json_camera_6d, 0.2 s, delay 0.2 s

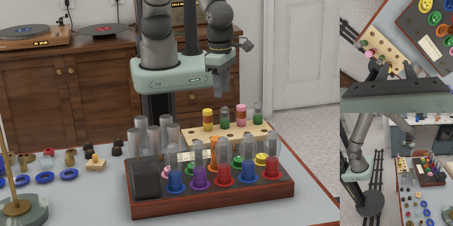R 153 -66 1372, 7 92 39, -51 37 -77, 41. Base. Camera 675, -7 -92 -39
{"arm": {"position": [0.153, -0.066, 1.372], "rotation": [0.857, 0.147, -0.495, -0.511, 0.372, -0.775], "gripper": 0.041}, "base": [0.000, 0.000, 0.000]}

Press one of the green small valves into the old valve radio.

{"arm": {"position": [0.170, -0.061, 1.459], "rotation": [0.860, 0.144, -0.489, -0.505, 0.373, -0.778], "gripper": 0.041}, "base": [0.000, 0.000, 0.000]}
